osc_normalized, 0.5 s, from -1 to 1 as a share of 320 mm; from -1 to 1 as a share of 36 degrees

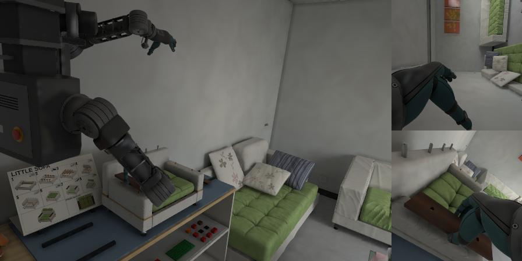R 423 -75 269, -1 0 -100, 98 -20 -1, 44, tips 15 18 124, 21 78 125, 4 78 125, -13 78 122. L 529 -138 911, 67 51 -54, -71 65 -27, 96, tips 15 12 123, 21 -106 124, 4 -106 125, -13 -107 122. Base. Camera -517 -853 864, 87 42 -25, 45 -89 9

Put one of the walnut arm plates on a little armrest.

[-0.008, 0.017, -0.013, -0.002, 0.001, 0.014, 0.38, 0.000, 0.000, 0.000, 0.000, 0.000, 0.000, 0.000, 0.000, 0.000, 0.000, 0.000, 0.000, 0.000, 0.000, 0.000, 0.000, 0.000, 0.000, -1.00, 0.000, 0.000, 0.000, 0.000, 0.000, 0.000, 0.000, 0.000, 0.000, 0.000, 0.000, 0.000, 0.000, 0.000, 0.000]
